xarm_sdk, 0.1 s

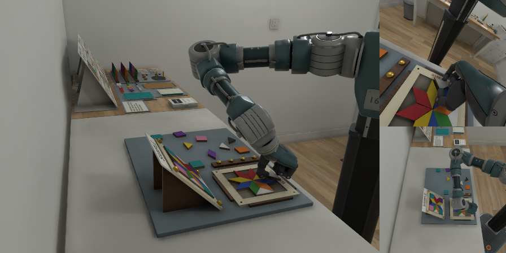R 245 -226 846, -15 -15 -98, -74 67 0, 11, tips 18 28 107, 18 64 108, 7 44 65, -10 42 57, -22 41 52. Base. Camera 1014 -39 1287, -80 -47 -37, -52 86 2
arm.set_servo_cartesian([245.0, -225.8, 845.8, 179.7, -12.2, -132.3])
arm.set_gripper_position(100)
arm.move_thumb(17.9, 27.9, 106.9)
arm.move_index(17.7, 64.1, 108.2)
arm.move_middle(6.6, 44.2, 64.6)
arm.move_ring(-9.7, 42.5, 57.2)
arm.move_little(-21.6, 40.8, 52.3)
base.move(0.0, 0.0, 0.0)

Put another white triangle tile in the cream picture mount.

arm.set_servo_cartesian([245.0, -226.3, 842.4, 179.8, -12.2, -132.2])
arm.set_gripper_position(0)
arm.move_thumb(17.3, 30.5, 105.2)
arm.move_index(18.7, 59.2, 106.5)
arm.move_middle(6.6, 44.4, 65.3)
arm.move_ring(-9.8, 42.7, 57.1)
arm.move_little(-21.3, 40.8, 52.2)
